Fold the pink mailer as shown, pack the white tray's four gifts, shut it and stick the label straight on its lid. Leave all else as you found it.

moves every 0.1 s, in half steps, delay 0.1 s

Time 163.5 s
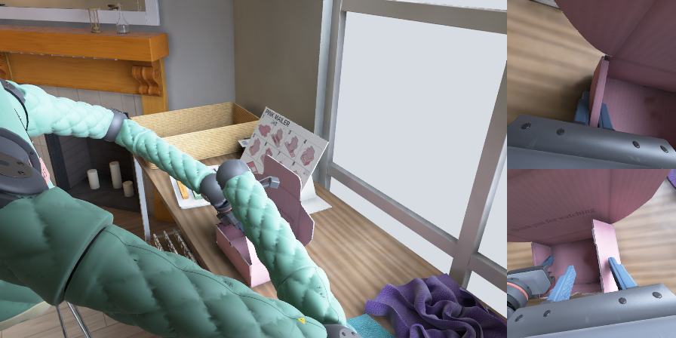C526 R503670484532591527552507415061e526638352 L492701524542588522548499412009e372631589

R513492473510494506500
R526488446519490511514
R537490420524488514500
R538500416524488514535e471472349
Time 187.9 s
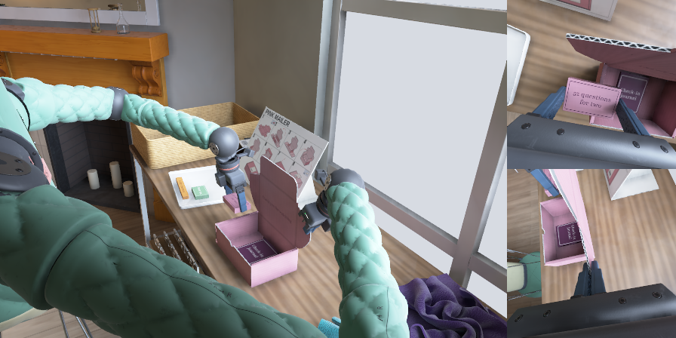C526 R533662473473584547587500549002e529618322 L487674523515599508548500412087e374613595

L583498400e627526445
L574514408e614532440
L550546439e572536453
L524578470
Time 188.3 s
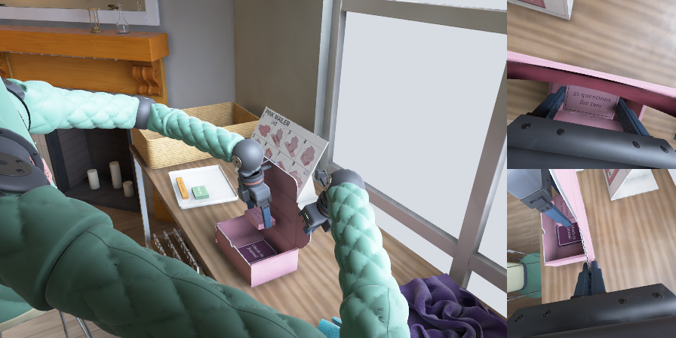C526 R533662473473584547587500549002e529618322 L504676503515598508548500412087e400618585

L504596493
L496594503
L496570503
L497536501
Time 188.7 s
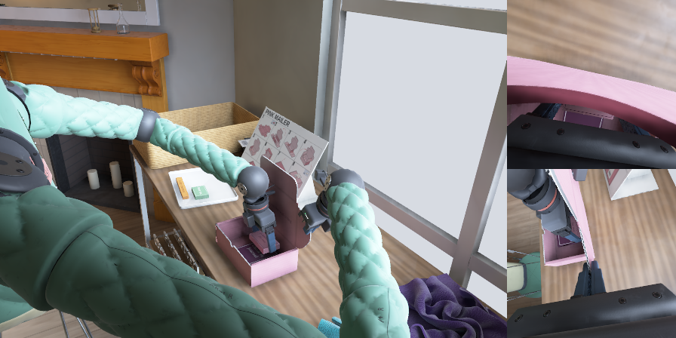C526 R533662473474584547587500549002e529618322 L506695501515598508548500412087e403628580

L498512499
hold
hold
hold
hold
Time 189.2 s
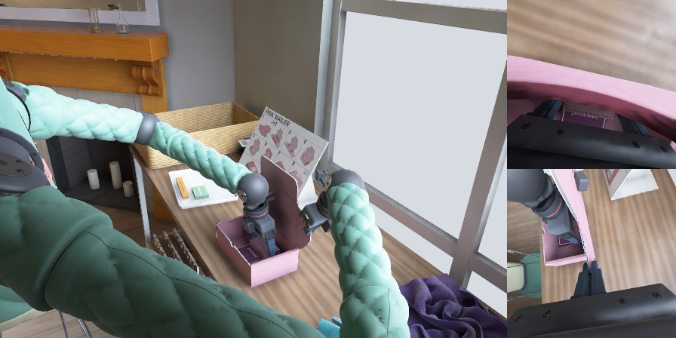C526 R533662473474584547587500549002e529618321 L506698501516598508548500412087e402630579

hold
L496498503
L495498504
hold
hold
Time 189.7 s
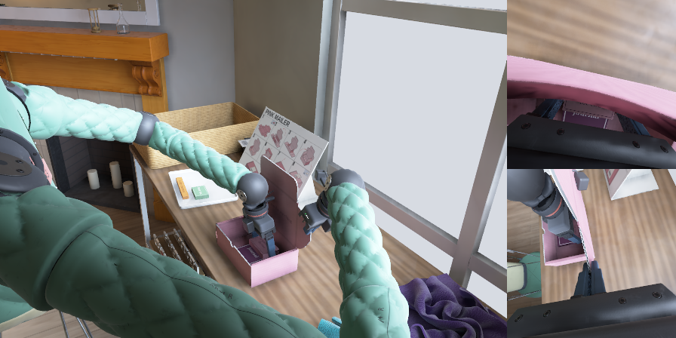C526 R533662473473584547587500549002e529617322 L506698502516598508548500412087e402630579

hold
L497498501500500500513
hold
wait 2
L498478499e512488500
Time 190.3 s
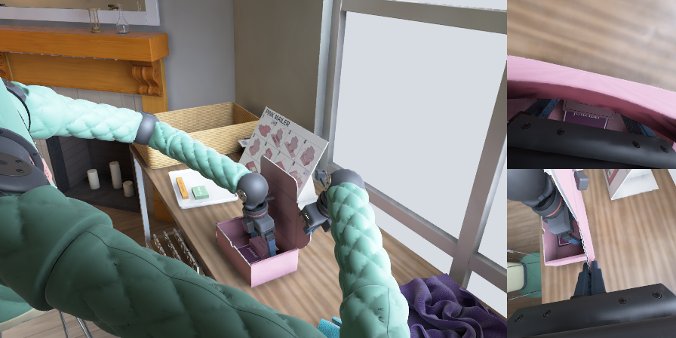C526 R533662473474584547587500549002e529617322 L506698502516598508548500412100e401630579

L498428499e514466508
L493390508e508450518
L477382524500502500500
L455410548
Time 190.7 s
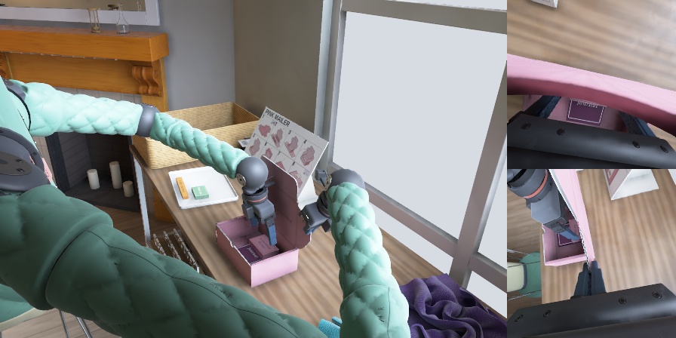C526 R533662473473584547587500549002e529617322 L505683503516598508547500412100e402624581

L432454572499504502500
L415486590499506502497
L411500599500508500500e382472547
L414502601500506500500e380468543
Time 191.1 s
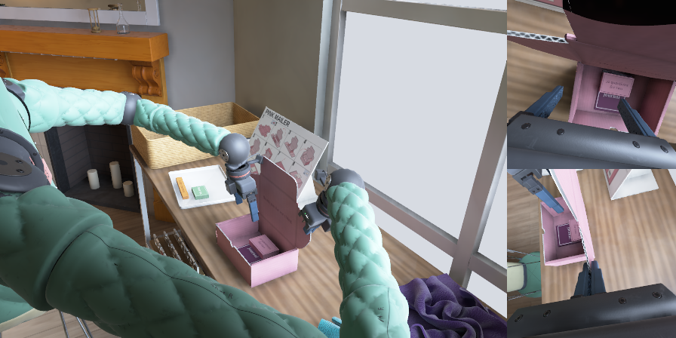C526 R533662473474584547587500549002e529617322 L490675518516598507544500410100e386616591

L420504602500506500500e383468533
L423508606502506501500e384470527
L433506609502506501500e393470520
L436510611500506500500e396472514
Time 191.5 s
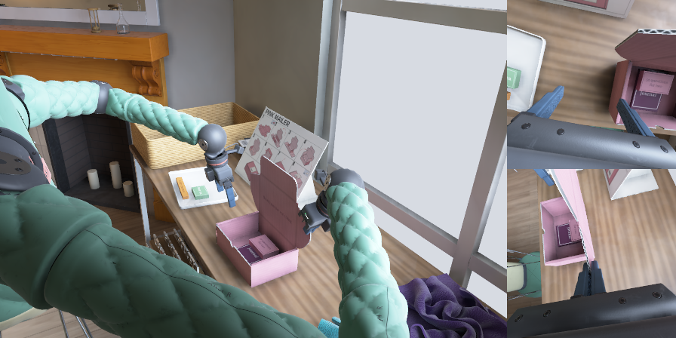C526 R533662473474584547587500549002e529617322 L474676540516598507540500408097e360609599

L437510614500506500500e402472507
L438510612500506500500e409470504
L440508613500508500500e418470500
L439510610500506500497e424474497
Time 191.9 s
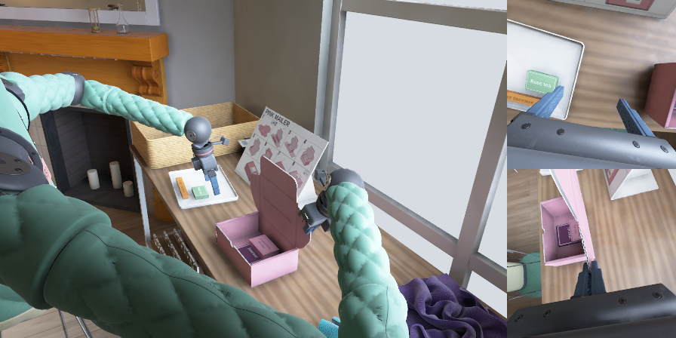C526 R533662473474584547587500549002e529617322 L461679564517598506535499406097e336602600

L439518610502506501500e434476495
L446528598
L458536575
L473536549
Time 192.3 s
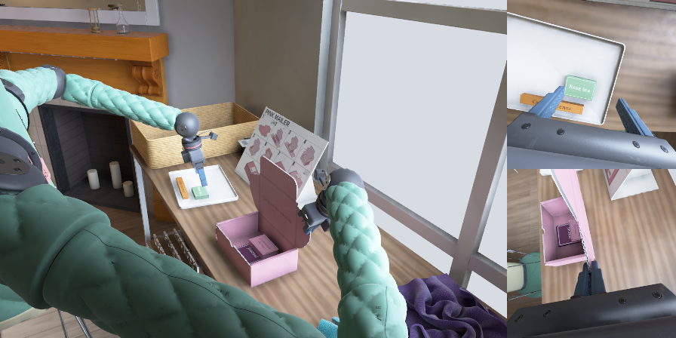C526 R533662473474584547587500549002e529618322 L449684586517598505532500405094e320596599

L489518519
hold
L499496497
hold
hold
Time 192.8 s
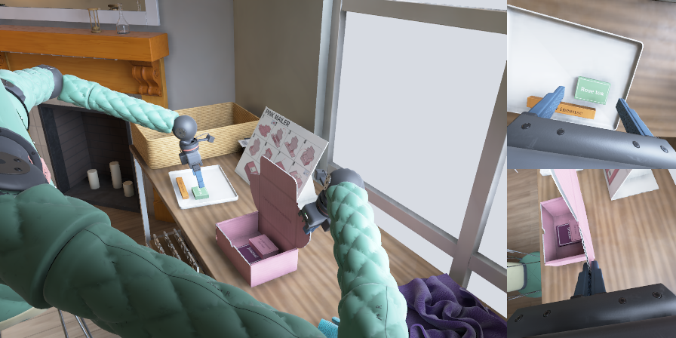C526 R533662473474584547587500549002e529618322 L446688590516598506532500405094e317596599

hold
L501496494
hold
L501496494500502500500
hold
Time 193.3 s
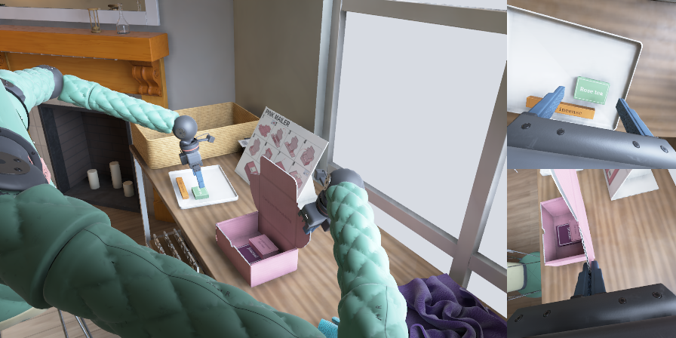C526 R533662473474584547587500549002e529618322 L447688590516598506532500405094e317596599

hold
L499518497
L499540497
L499552497
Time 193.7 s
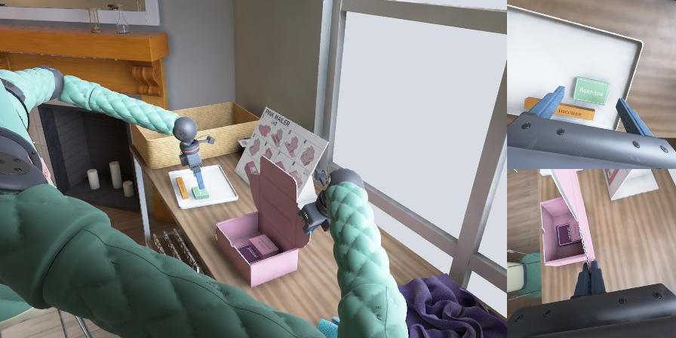C526 R533662473474584547587500549002e529618322 L447691589516599505531500405094e317596599

L501546498
L499536497
L499520497501500498496
L498508499
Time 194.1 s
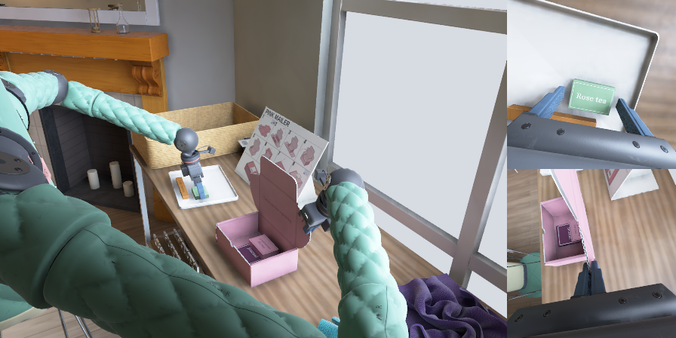C526 R533662473474584547587500549002e529618322 L447700589516598505531500405094e320600598

L499500497500500500496
hold
L499496497500500500496
hold
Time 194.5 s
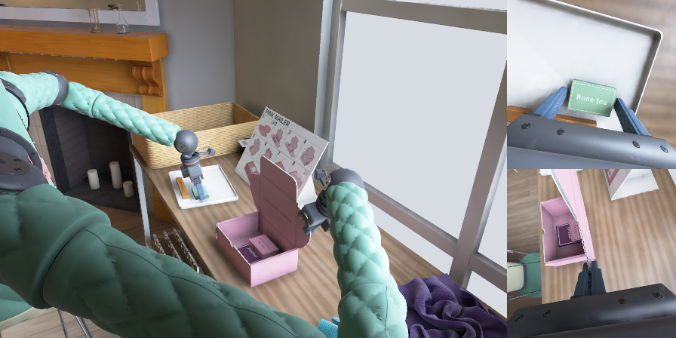C526 R533662473474584547587500549002e529618322 L447701589517598505531500405083e320601598

L498496499500500500496
hold
L499496497500500500496
hold
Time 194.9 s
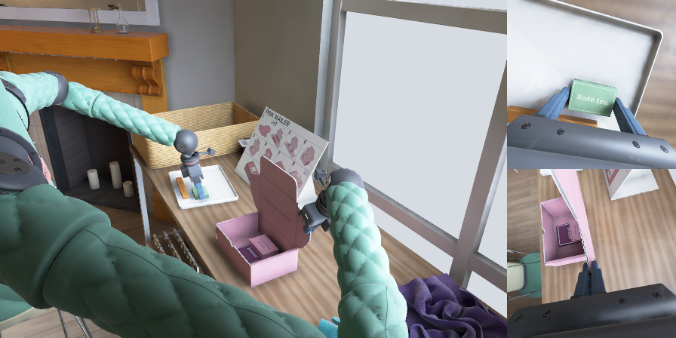C526 R533662473474584547587500549002e529618322 L447701589517598505531500405075e320601598

L499496497500500500496
hold
L499490497502500501496
L499456497
L502420492500500500506e498478503
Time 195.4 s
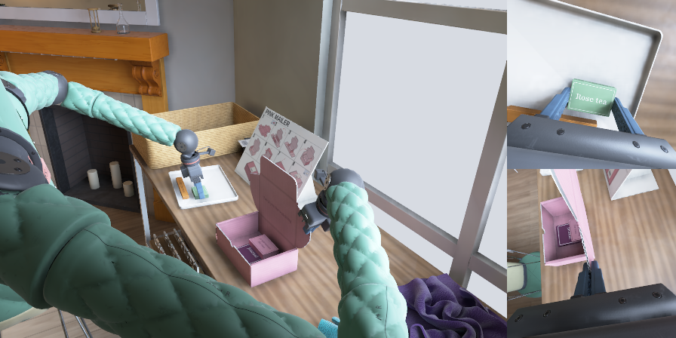C526 R533662473474584547587500549002e529618322 L447701589516599505531500405074e320601598

L510406469500496500500e506478506
L524418436500494500500e528494507
L537444404500492500500e553516507
L545464386500490500500e571526508
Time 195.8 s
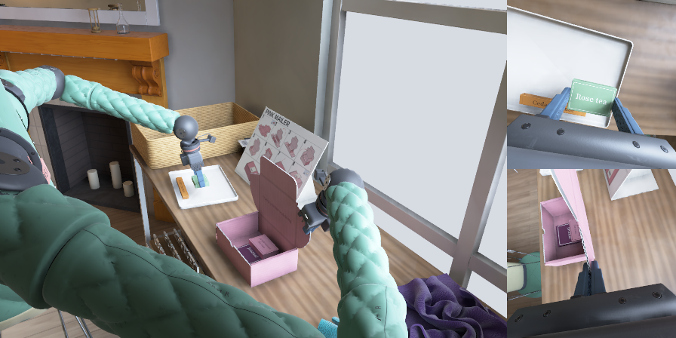C526 R533662473474584547587500549002e529618322 L449685583516598506533500406073e320596599

L546474377500488500500e587534505
L547474373500488500500e597534503
L545474378500488500500e601534499
L548474376500488500500e610538495
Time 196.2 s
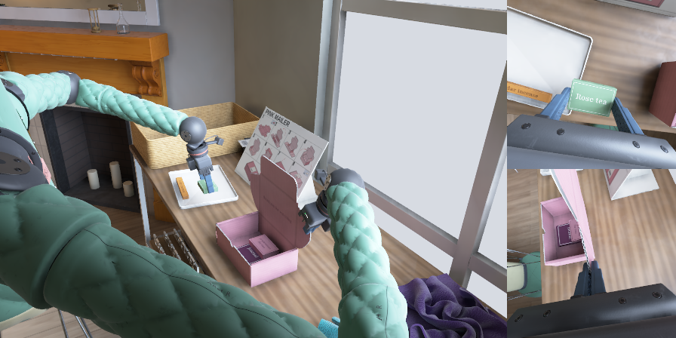C526 R533662473473584547587500549002e529617322 L459678559516598507541500409073e334601600

L550478377500492500500e618538490
L553482376500494500500
L556486378
L559490377
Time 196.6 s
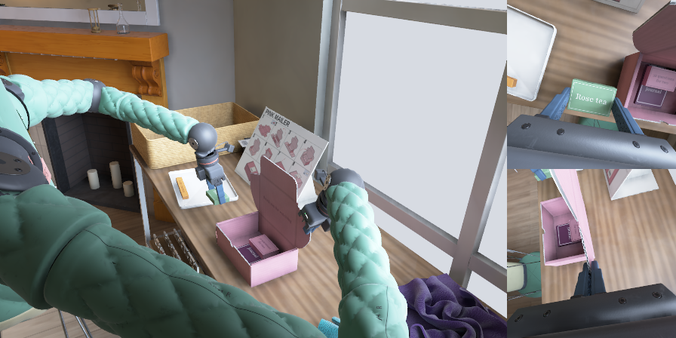C526 R533662473474584547587500549002e529618322 L470674534515598509547500412073e357609599

L561492378498500499500e634538460
L562494381e634532453
L559502386e626534446
L553516392e612540443
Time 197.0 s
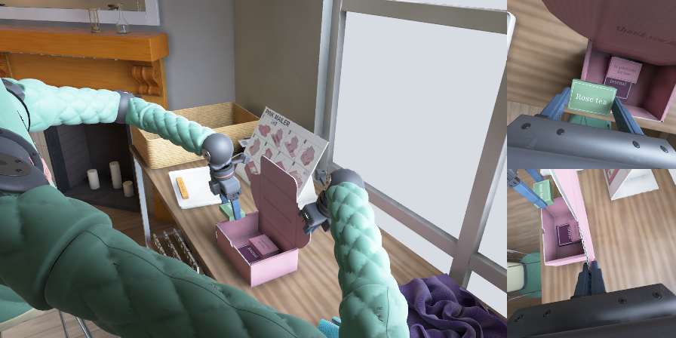C526 R533662473474584547587500549002e529618322 L483673510515599508548500412073e383616592

L534548430e569544454
L517578466e526548469
L501596494e497548480
L496592503e491544483
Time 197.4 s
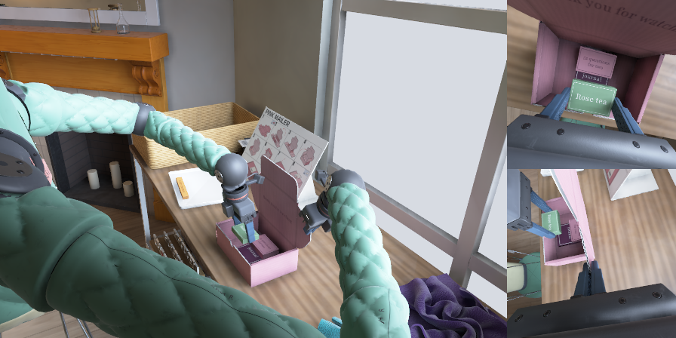C526 R533662473473584548587500549002e529618322 L492683494515599508548500412073e399625583

L495570502e493532487
L498538499
L498512499
hold
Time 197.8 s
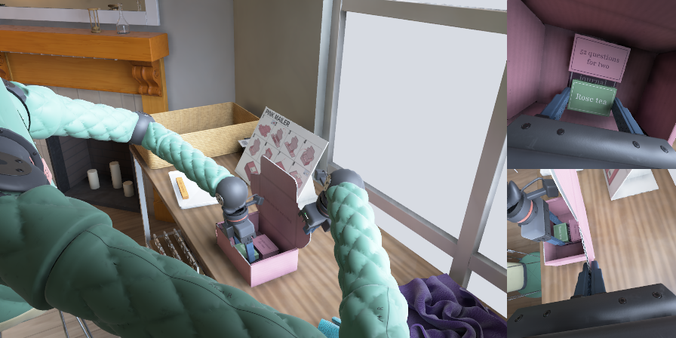C526 R533662473474584547587500549002e529618322 L492698494515598508548500412073e397631581

hold
hold
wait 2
L496498503
L495498504
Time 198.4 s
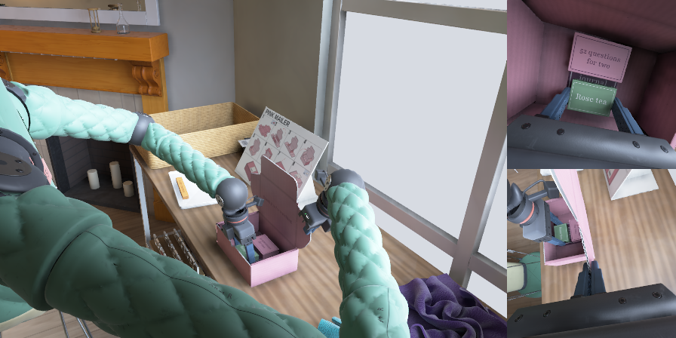C526 R533662473474584547587500549002e529618322 L491698494515598508548500412073e397631581

hold
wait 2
L498498499500500500513
hold
hold
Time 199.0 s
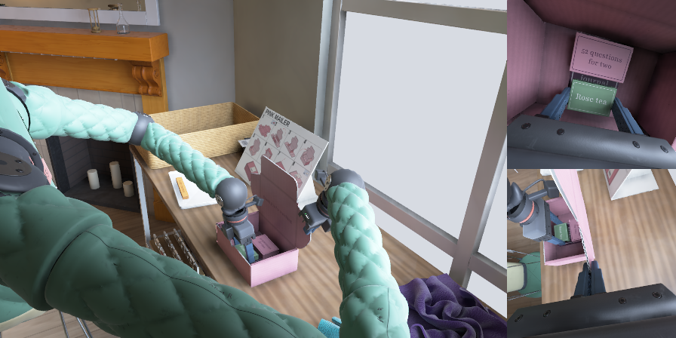C526 R533662473474584547587500549002e529617322 L491698494515598508548500412073e397631581

hold
hold
hold
L499468502
L499418502
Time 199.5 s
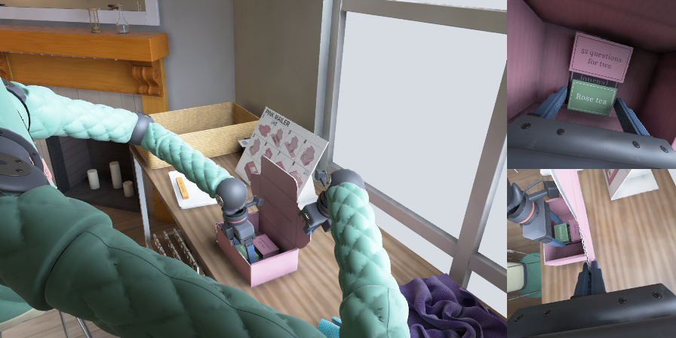C526 R533662473474584547587500549002e529617322 L491698494515599508548500412086e397631581

L495386513500506500497e506446522
L485386535502516501500
L474420568503530504500
L464460597502544505493
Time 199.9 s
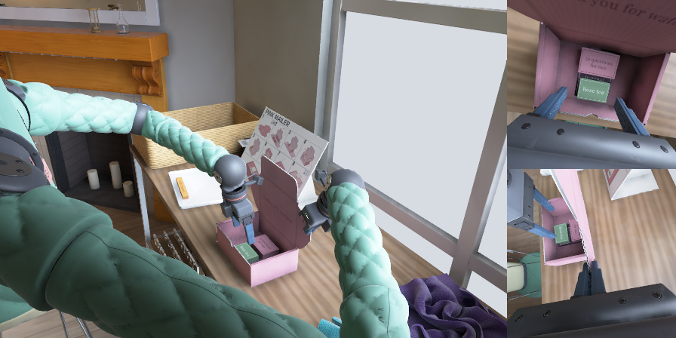C526 R533662473473584547587500549002e529618322 L490679497516598508543500410083e396622585

L458490621502552505487
L453502625503556506500e398450544
L448504622503556506493e399450538
L442502617503556506500e398456531
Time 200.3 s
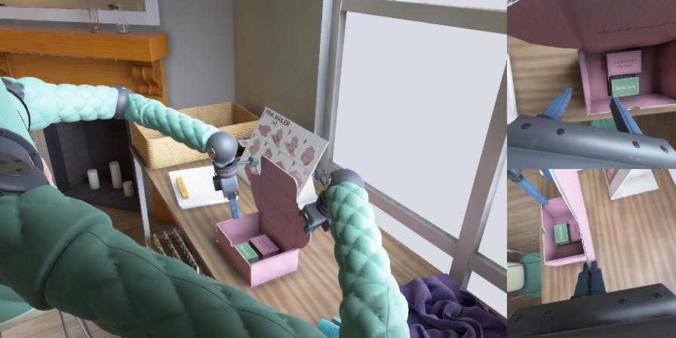C526 R533662473474584547587500549002e529617322 L482675520514599504509503400070e376610595

L433506609503556506493e399466522
L425506611503558506500e395464517
L420506607503558506494e400466511
L419506604503556506500e405468507
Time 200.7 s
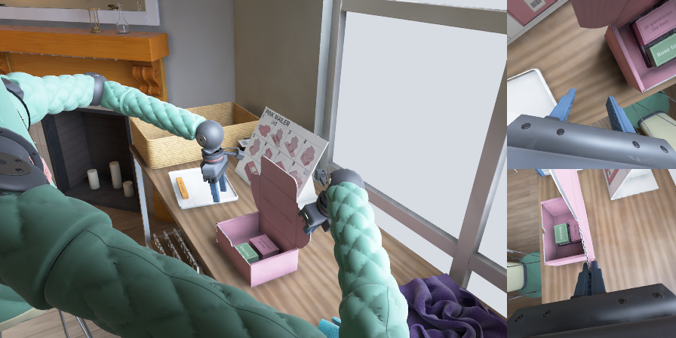C526 R533662473474584547587500549002e529617322 L468676544510599501468504405056e352601601

L420508602503556506493e412472502
L422508603503556506500e421474498
L421508605503556506493e425474495
L420506602503556506500
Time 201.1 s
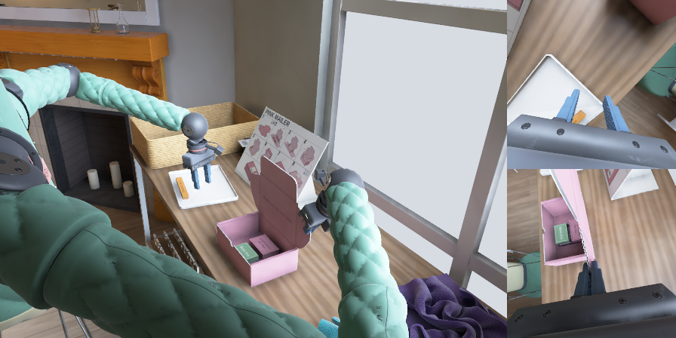C526 R533662473474584547587500549002e529618322 L452678566506600499433503426043e330594601

L420510602503554506495
L425518602503550506500
L435528592503538504500
L454536571501520503500
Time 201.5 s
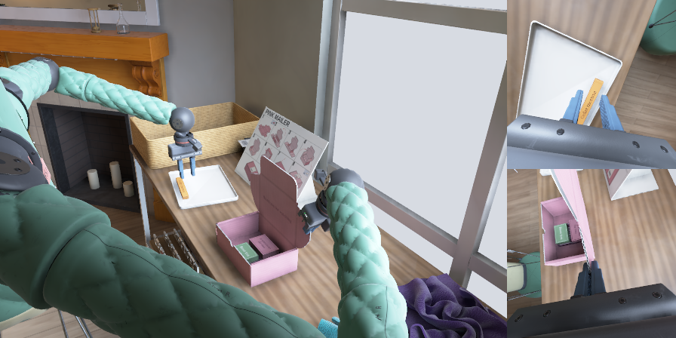C526 R533662473474584547587500549002e529618322 L435681588501600499410501456031e314589599

L474530543
L490516515502502501500
hold
hold
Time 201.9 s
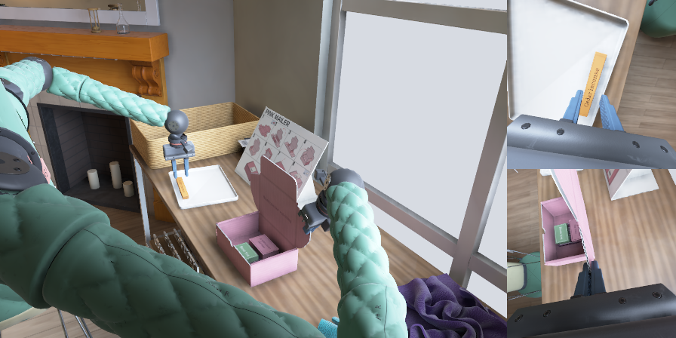C526 R533662473474584547587500549002e529618322 L428688598500600499406500465031e309589597

L501494498
hold
hold
L502496497
hold
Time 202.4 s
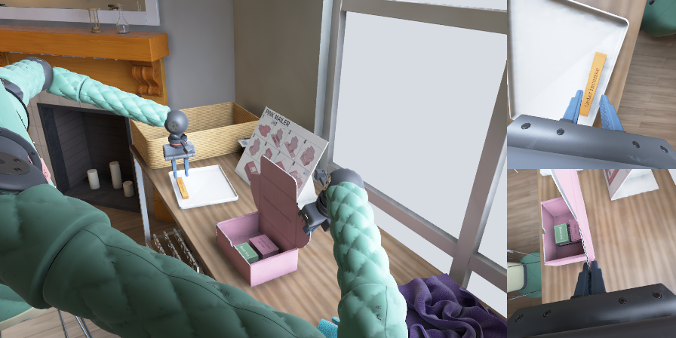C526 R533662473474584547587500549002e529618322 L429688598500600500406500465031e309589598

L500494496
hold
L499496497
L499500497
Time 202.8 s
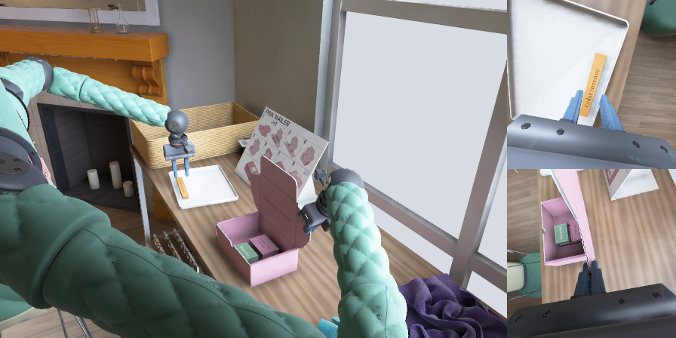C526 R533662473474584547587500549002e529618322 L429687598500600500406500465031e309589598

L499516502500502500500
L497538505500506500500
L497550505500506500500
L496550503e525516505
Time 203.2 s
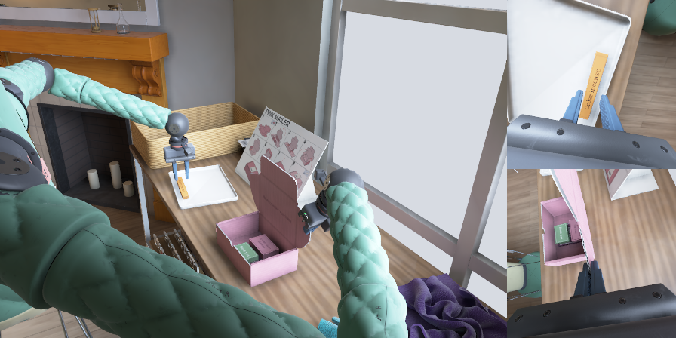C526 R533662473474584547587500549002e529618322 L429692598500600500406500467031e311590598

L498538499501502498500e529512505
L499524497503502499496
L499510497
L499502497500500500500
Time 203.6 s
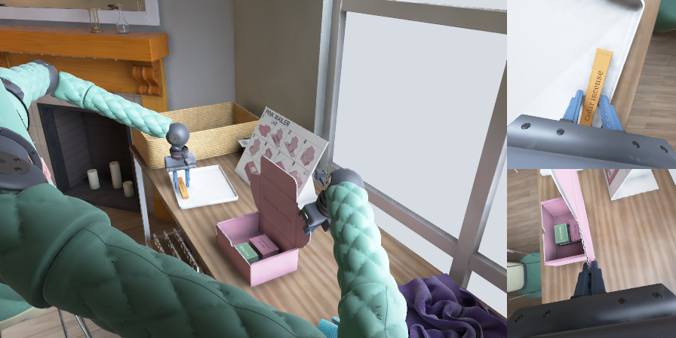C526 R533662473474584547587500549002e529618322 L429701599500600500405500469031e313592598

L498496499500500500496
hold
L499496497500500500496
hold
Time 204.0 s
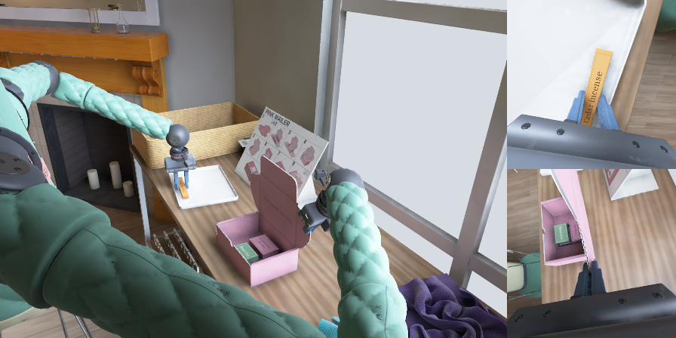C526 R533662473474584547587500549002e529618322 L428701599500600500405500469023e313592598

L499496497500500500496
L498492499
L499456497
L502418492
L519404465500496500500
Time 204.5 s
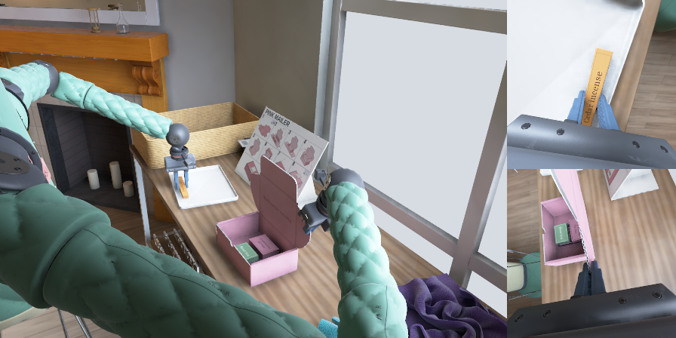C526 R533662473474584547587500549002e529618322 L429699599500600500405500469023e312591598

L540418433500494500500
L561444403500492500500
L568468389500492500500e588520514
L575478377500490500500e601524515
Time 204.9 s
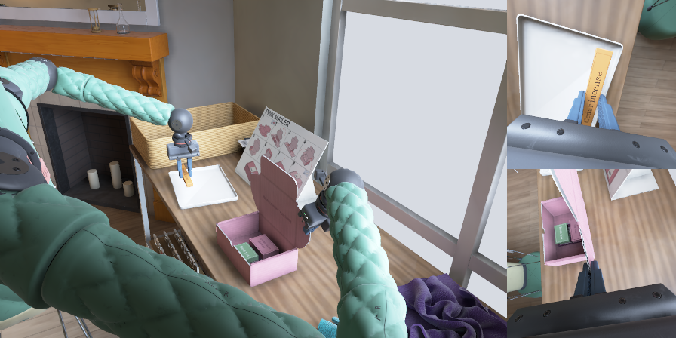C526 R533662473474584547587500549002e529618322 L436682587501600500406501465023e315590599

L576476375500490500500e608528512
L575476377500490500500e612530507
L575476377500490500500e622528503
L573478376500492500500e627528497
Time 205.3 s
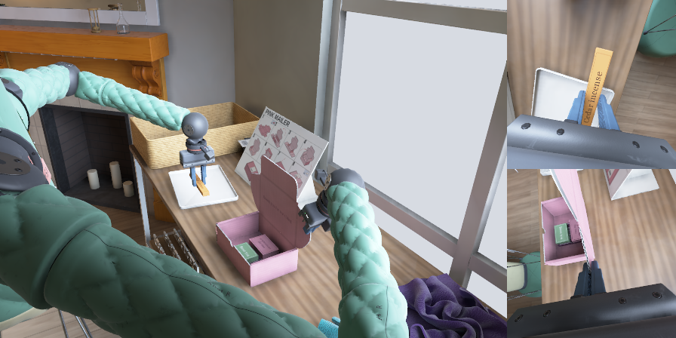C526 R533662473473584547587500549002e529618322 L452678563500600500409500459023e335594602

L571480377498492499500e627532490
L570482374498494499500e633532482
L569486371500496500500e639530476
L567488375500498500500e638526469
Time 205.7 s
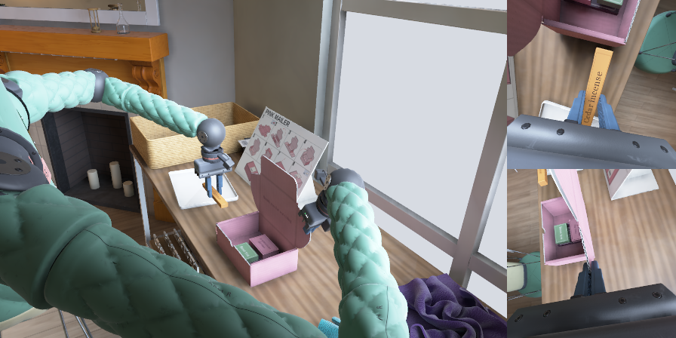C526 R533662473474584547587500549002e529617322 L468675537500600500412500453023e360600600

L566490372
L564492373
L564496373
L555522393e612534446
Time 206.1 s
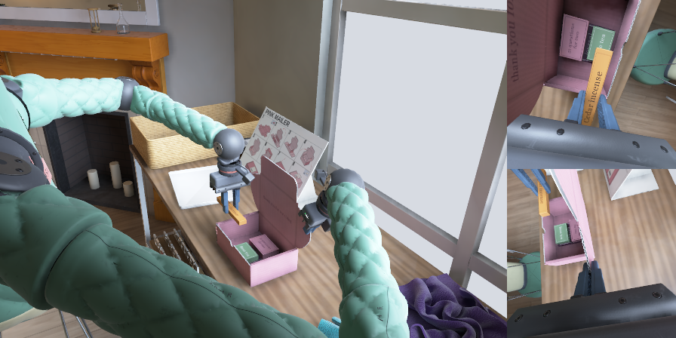C526 R533662473474584547587500549002e529617322 L482673511500600500412500452023e388605593

L540552419
L520582456
L504594484
L497574501
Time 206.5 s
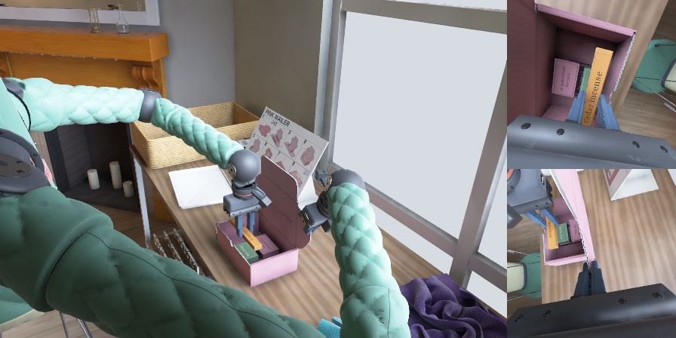C526 R533662473473584548587500549002e529618322 L492683494500600500412500452023e405613584

L496542503
L499514502
hold
hold
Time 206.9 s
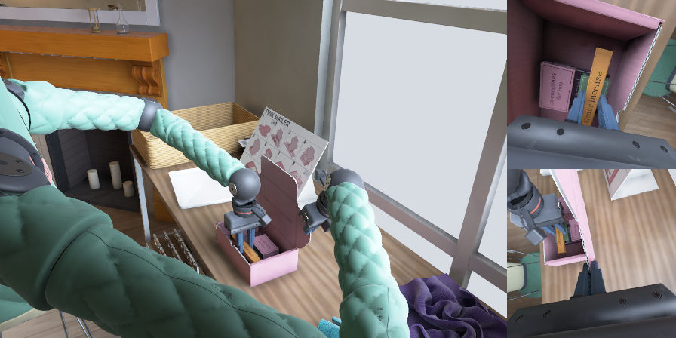C526 R533662473474584547587500549002e529618322 L492694494500600500412500453023e404619582

L497498501
hold
hold
hold
